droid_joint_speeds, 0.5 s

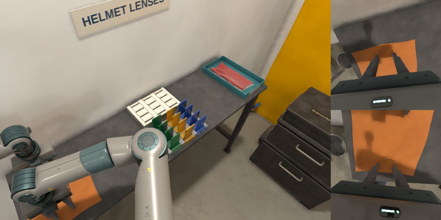R joints 95 15 -95 112 -87 85 -103, 490 17 29, 0 0 -100, 34 -94 0, 50. L joints 96 21 -98 87 -84 84 -95, 653 76 29, -1 0 -100, 33 -94 0, 50. Torso joints 591. Base. Camera 206 -281 829, 63 -18 -76, -26 -97 1

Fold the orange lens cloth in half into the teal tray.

[-0.02, 0.00, -0.01, 0.01, -0.03, -0.01, 0.01, 0.61, -0.02, 0.00, -0.01, 0.00, -0.01, -0.01, -0.02, 0.61, 0.000, 0.000, 0.000, 0.000]
